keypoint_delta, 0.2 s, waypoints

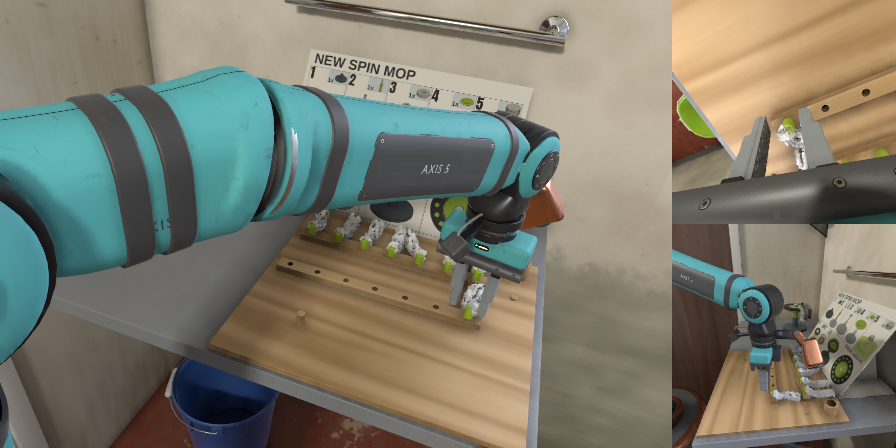R 218 473 529, 0 100 0, -85 0 52, 30. Camera 545, 4 56 83, 100 -7 0

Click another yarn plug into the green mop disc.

R502528503495500502504500496
